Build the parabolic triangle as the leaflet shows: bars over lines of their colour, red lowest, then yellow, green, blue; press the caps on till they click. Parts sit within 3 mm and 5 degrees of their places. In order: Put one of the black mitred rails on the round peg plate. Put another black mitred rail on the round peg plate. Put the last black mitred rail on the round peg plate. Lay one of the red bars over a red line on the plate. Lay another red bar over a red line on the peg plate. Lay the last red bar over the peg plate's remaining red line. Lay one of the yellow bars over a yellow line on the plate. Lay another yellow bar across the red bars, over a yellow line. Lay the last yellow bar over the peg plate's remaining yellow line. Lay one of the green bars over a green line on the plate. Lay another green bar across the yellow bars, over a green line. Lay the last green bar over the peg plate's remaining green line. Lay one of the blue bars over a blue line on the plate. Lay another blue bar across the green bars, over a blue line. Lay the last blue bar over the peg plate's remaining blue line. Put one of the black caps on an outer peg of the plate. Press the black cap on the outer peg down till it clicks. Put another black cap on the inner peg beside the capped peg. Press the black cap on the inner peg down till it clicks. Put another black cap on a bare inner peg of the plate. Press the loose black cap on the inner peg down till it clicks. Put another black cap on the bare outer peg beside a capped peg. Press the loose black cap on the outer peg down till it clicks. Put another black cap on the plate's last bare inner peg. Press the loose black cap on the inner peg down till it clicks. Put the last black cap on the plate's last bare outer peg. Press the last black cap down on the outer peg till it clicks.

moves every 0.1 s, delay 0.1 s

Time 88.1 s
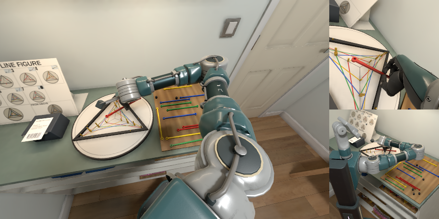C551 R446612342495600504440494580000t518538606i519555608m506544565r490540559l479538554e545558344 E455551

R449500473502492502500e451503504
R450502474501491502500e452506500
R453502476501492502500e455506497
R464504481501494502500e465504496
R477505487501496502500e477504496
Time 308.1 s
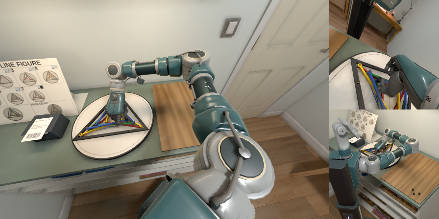C551 R451611322499599489491489401013t517527606i517567608m506544574r490540566l478539559e529555346 E455551

R500507496e498501500
R500509498
R500511499
R501513498
hold
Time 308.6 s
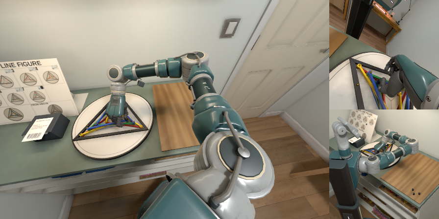C551 R451614322499599487491487401012t517529603i517567608m506544574r490540566l478539559e529556346 E455551

Rt501498505
Rt501497506
hold
R501508497t500496506
R501504497
R501497497t500495506
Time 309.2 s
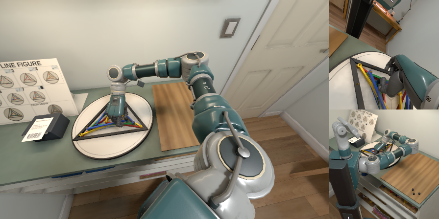C551 R450614322498599488491488401011t517529604i517567608m506544574r490540566l478539559e528556346 E455551

R501488497t500495506
R505485498t500495504
R514489498t500500499
R529496498t500502497e528495499
R544500499t500503497
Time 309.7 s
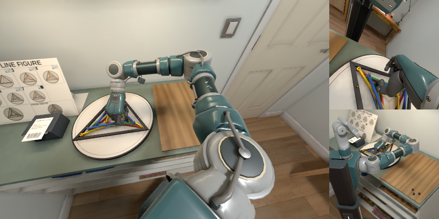C551 R453610321499599487491487401016t517524610i517567608m506544574r490540566l478539559e532554346 E455551

R553501499501500500500t500502498
R556502499
R556503499501500500500
R555504499
R556504499501500499500
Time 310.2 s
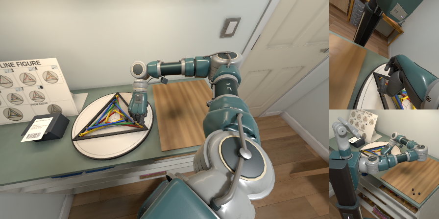C551 R479610321498599489491488401013t517527607i517567608m506544574r490540566l478539559e557554341 E455551

R556504499
R556504498
R555505499501500499500
R555505499
R556505499501499500500
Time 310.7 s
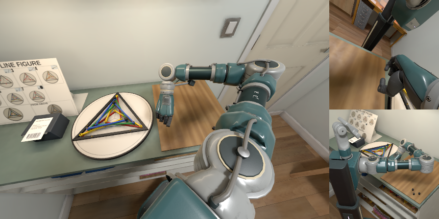C551 R507612322499599490491490401013t517527607i517567608m506544574r490540566l478539559e581554326 E455551

R556505499501499500500
R556506499501500499500
R556506499501500499500
R556506499501500499500e526502460
R556506499501500499500e522504461
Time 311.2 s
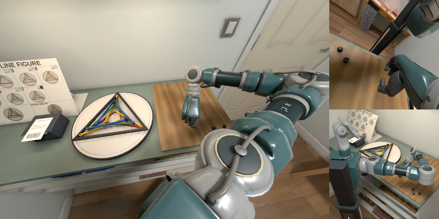C551 R536615322498600492491492401013t517527607i517567608m506544574r490540566l478539559e599552306 E455551

R555507499e517496464
R555507499501500499500e512484470
R555508500e508477476
R547508500501500499500e505481482
R534507500501500499500
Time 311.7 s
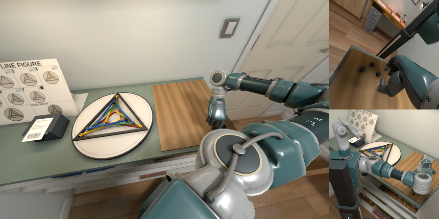C551 R564619322498600493491493401013t517527607i517567608m506544574r490540566l478539559e607548288 E455551

R519505500
hold
hold
hold
hold
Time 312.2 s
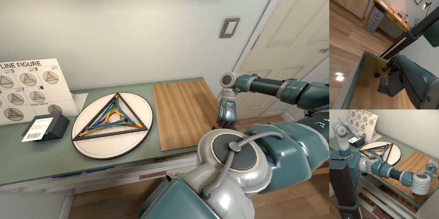C551 R574621322499600494490494401013t517527607i517567608m506544574r490540566l478539559e608545285 E455551

hold
R498500500
R498500501
hold
hold
hold
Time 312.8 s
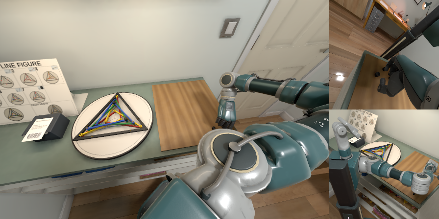C551 R574622323499600494491494401013t517527607i517567608m506544574r490540566l478539559e608545285 E455551

R505506497
R509513496
R508515497
R503512499
R499509500
R499506499
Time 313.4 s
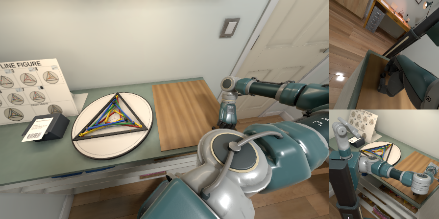C551 R577627322499600494490494401013t517527607i517567608m506544574r490540566l478539559e608545285 E455551

R499503499
R499503499
Ri500499500
Rt500502500i500496499m500500499r500500499
Rt500505499i501493497m500500497r500500497l501500497
R499501499t500507499i501492497
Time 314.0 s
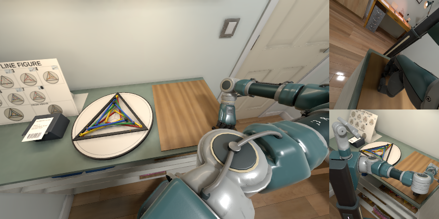C551 R577628322499600495490495401013t518528605i517566607m506544574r490540566l478539559e608545286 E455551

R499500498t500499502i500503501m500500502r500500501l500500501
Rm500500502l500500502
Rt500495503i499505502m500500502
R500500500t500495503m500500501l500500501
hold
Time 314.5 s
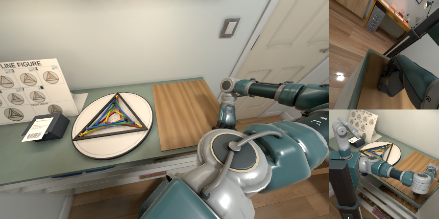C551 R577628322499600494491494401010t517530605i518566607m506543574r490540566l479539559e608545286 E455551

Rt500499501i500498500
Rt501503501i501495500
hold
Rt501503501i501495500
Ri500495500
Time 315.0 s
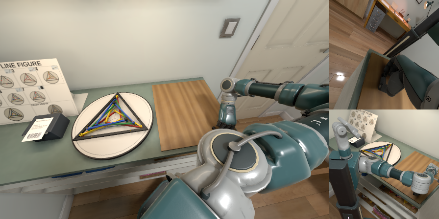C551 R577628322499600494491494401006t517531606i518562608m506543574r490540566l478539559e608545286 E455551

Rt500502500i500495500
Ri499500500
Rt500500499i500499499m500500499
R499501499t501503499i501497498m500500497r500500497l500500497
Rt501503499i501496498l501500497
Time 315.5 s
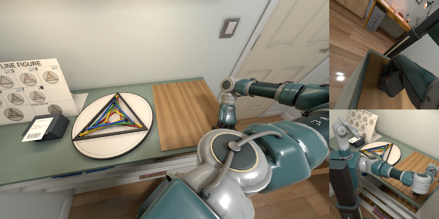C551 R577628322499600494491494401004t517532606i518559608m506543574r490540566l478539559e608545286 E455551

R499500499t501504499i501495498m500500497r500500497
R499498499m500500497r500500497l501501498
R499495499m500500497r500500497l501501498
R499491499m500500497l500500498
R499488499m500500497r500500497l500500498
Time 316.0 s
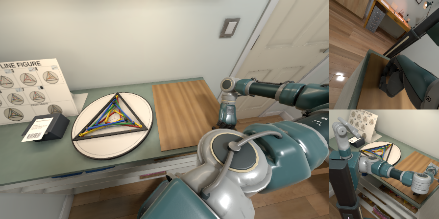C551 R577627322499600494490494401003t518533606i519559607m506543569r490540561l479540555e608545285 E455551

R499487499
R499486500m500500497r500501497l500501498
R499487500
R499489499
R499493499m500501498r499501499l500501499
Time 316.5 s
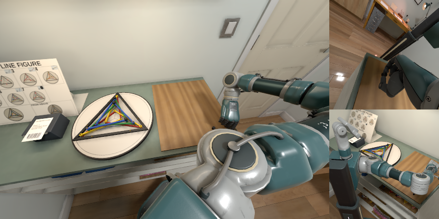C551 R577620322499600494491494401003t518533606i519559608m506543565r490541557l479541552e608544283 E455551

Re501505499
hold
Rm500501499r500501499l500500499
R498500500
R490497500
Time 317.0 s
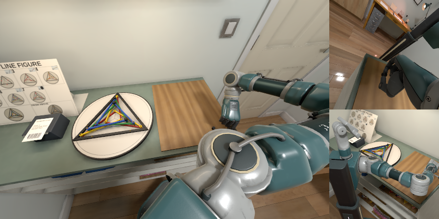C551 R577619322499600494490494401003t518533606i519559608m506545563r490542556l478542551e609545282 E455551

R478495500
R461494500
R447494501
R440494501
R440494501
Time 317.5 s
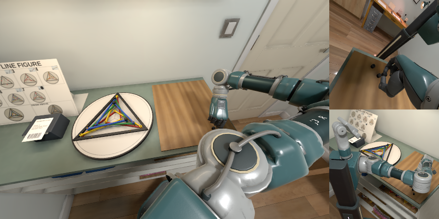C551 R560617322500600494491494401003t518533606i519559608m506545562r490542556l478542551e607546289 E455551

R441495500
R440496500500500501500
R440496500
R440496500
R441496500
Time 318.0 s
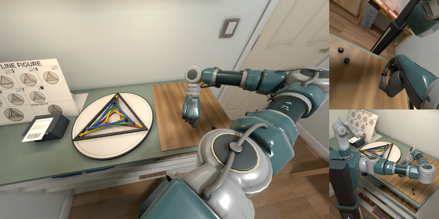C551 R530615322500600494491494401004t518533606i519559608m506545562r490542556l478542551e597550308 E455551

R441497501
R441497501
R441497500
R441498499
R441498499
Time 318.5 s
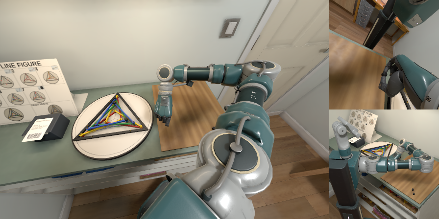C551 R500614322500600494491494401004t518533606i519559608m506545562r490542556l478542551e578555329 E455551

R442498499e451505526
R442499499e447502523
R443499500e446502519
R446500499e449505514
R458501499
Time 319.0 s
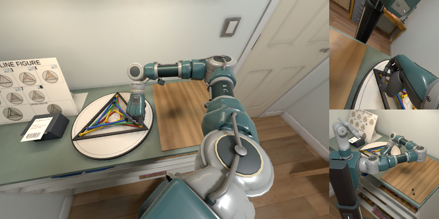C551 R471612323500600493491493401004t518533606i519559608m506545562r490542556l478542551e551557342 E455551

R473503499
R487502499
hold
hold
R500500499
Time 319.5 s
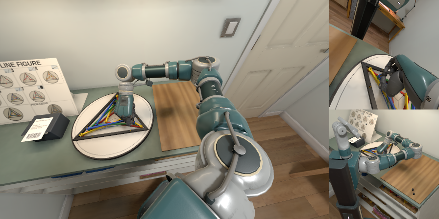C551 R460614323499600493491493401004t518533606i519559608m506545562r490542556l478542551e539559345 E455551

hold
Rt499503498i501495498r500501500
hold
hold
R501499498
R501499497
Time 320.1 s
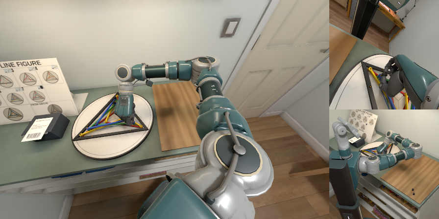C551 R460614323499600493491493401003t517534606i519559608m506545562r490543556l478542551e539559345 E455551

R501499498
hold
hold
hold
R500501498
R500503499
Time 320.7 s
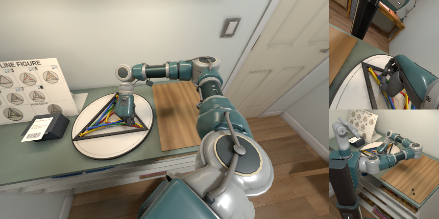C551 R461614322499600494491493401003t517534606i519559608m506545562r490543556l478542551e539559345 E455551

R500504499
R500504499
R500503498
R500503499
R500504499
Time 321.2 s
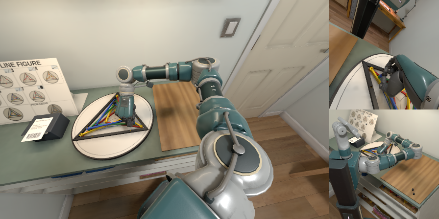C551 R461616322499600493491493401003t517534606i519559608m506545562r490543556l478542551e539560345 E455551

R500504499
R500503498
hold
hold
hold
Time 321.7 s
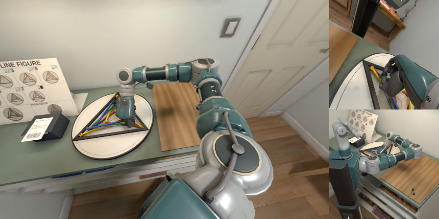C551 R461617322499600494491493401003t517534606i519559608m506545562r490543556l478542551e539561345 E455551

Rt500501500i500497499
Rt501500500i500499500
Rt500499500i500501500
Rt500498500i500502500
Rt500497500i500502500
Rt500497500i500503500
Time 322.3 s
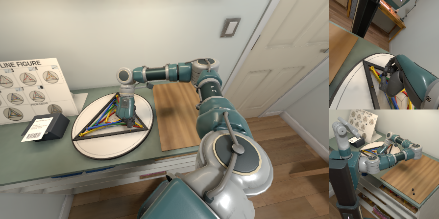C551 R461617322499600493491493401006t517532606i519561608m506545562r490543556l478542551e539561345 E455551

Rt499495501i499506500m500499504r500498503l500499503
Rt500497500m500498507r500497504
Rt500498500m500499508r500498506l501498506
Rm500500507
R500496499m500500505l500500503
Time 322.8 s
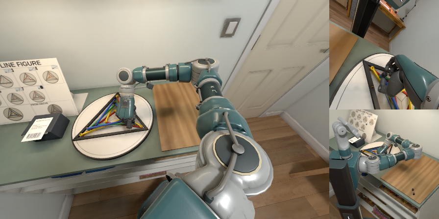C551 R461617322499600493491493401013t517527606i518567608m506543570r490540561l478540555e539561345 E455551

R500491499r500500502l500500502
R500487498r500500502
R500487496499500500500m500500501r500500502
R500490494498500500500r500500502l501500501
R500493491497500500500r500500502
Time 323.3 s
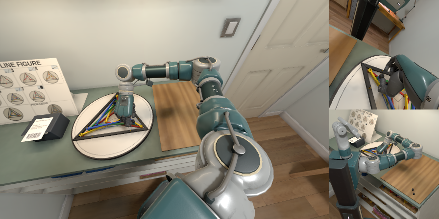C551 R461613322499600493491492401013t517527606i518567608m506543574r490540564l478539558e540560345 E455551

R499497489496500500500
R499501489496500500500l500500501
R499504492497500500500
R500506495
R500509498
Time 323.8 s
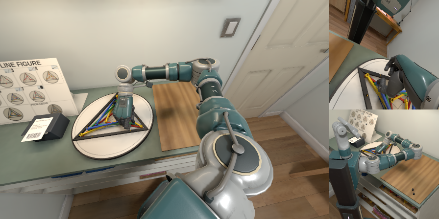C551 R460612318499599487491487401013t517527606i518567608m506543574r490540566l479539560e539561345 E455551

R500512499
R500513498t501499502e499502500
Rt501498503
R501510497t501497505
Rt501496506
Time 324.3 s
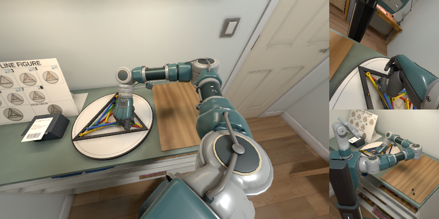C551 R460614318498599488491488401011t517530603i518567608m506543574r490540566l479539560e539561345 E455551

hold
R501508497t501495507
R501504497
R501497497t501494507
R501489497t501494506
R506486498
R514489498t500499500
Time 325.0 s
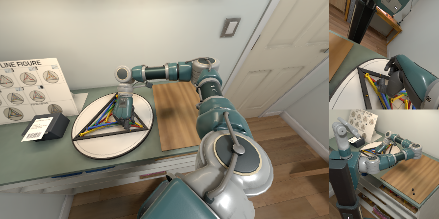C551 R460612318499599487491487401015t518525609i518567608m506543574r490540566l479539560e539560345 E455551

R528496499t499503497
R543500499501500500500t499504496
R553502500
R556503500501500500500
R555504500
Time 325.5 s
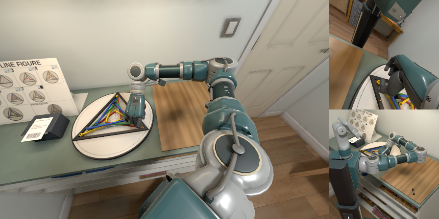C551 R477610318499599488491488401013t517527607i518567608m506543574r490540566l479539560e556559341 E455551

R555505499501500499500
R555505499
R555506500501499500500
R555506500502499500500
R555506500
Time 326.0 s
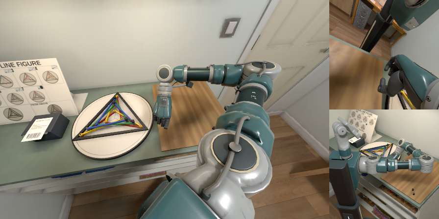C551 R505612318498599490491490401013t517527606i518567608m506543574r490540566l479539560e580555327 E455551

R555506500501500499500
R555507500501500499500e533491461
R556507499e529492460
R555507499501500499500e525492461
R555508500501500499500
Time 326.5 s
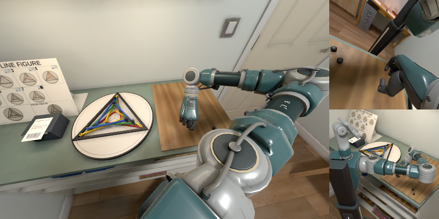C551 R533616319498600492491492401013t517527606i518567608m506543574r490540566l479539560e598550307 E455551

R554509500502500499500
R547509500
R534508500
R519506500
R507503500
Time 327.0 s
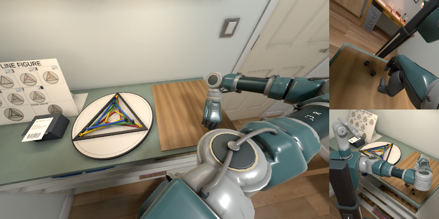C551 R558620320498600494491494401013t517527606i518567608m506543574r490540566l479539560e606545292 E455551

hold
hold
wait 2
R498500500
hold
hold
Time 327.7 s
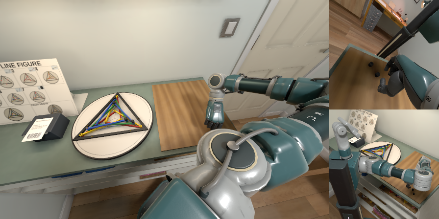C551 R560621320499600494491494401013t517527606i518567608m506543574r490540566l479539560e606545291 E455551

hold
R505506498
R510512497
R509514497
R503512498
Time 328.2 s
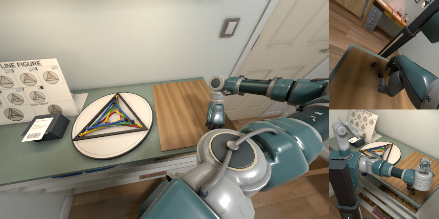C551 R562624320499600494491494401013t517527606i518567608m506543574r490540566l479539560e606544291 E455551

R499509499
R499507500
hold
hold
R499501499
hold
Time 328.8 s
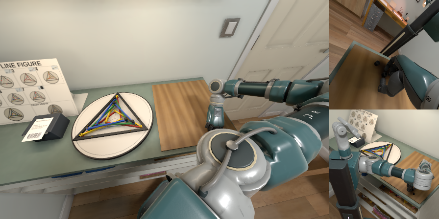C551 R562628320499600494491494401013t517528606i518567608m506543574r490540566l479539560e606545292 E455551

Ri500497500
Rt500503501i500495500
Ri500495500
Rt501504501i501495500
Ri501495500
Ri501495500
Rt500504500i500495500
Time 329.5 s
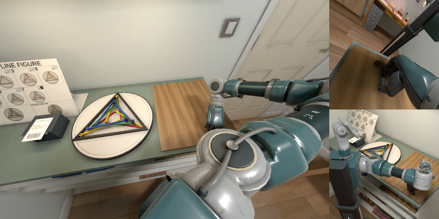C551 R562628320499600495491495401008t517529606i518560608m506543574r490540566l479539560e606545292 E455551

Rt500505500i500495500
Rt500501499i500499499
Rt501502499i501497498m500500499r500500499l500500499
Rt501504498i501496497m500500497r500500497l501500497
R500499499
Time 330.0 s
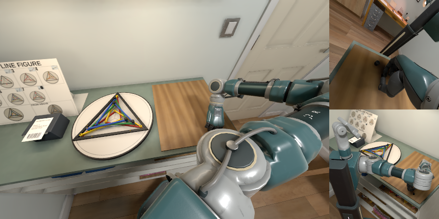C551 R562628320499600494491494401004t517531606i519557608m506543574r490540566l479539560e606545292 E455551

R500496499t500504499i501495498m500500497r500500497e501504498
R500492499m500500497r500500497l500500498
R499488499
R499486499m500500497r500500497l500500498
R499486499m500500497r500500497l501501498
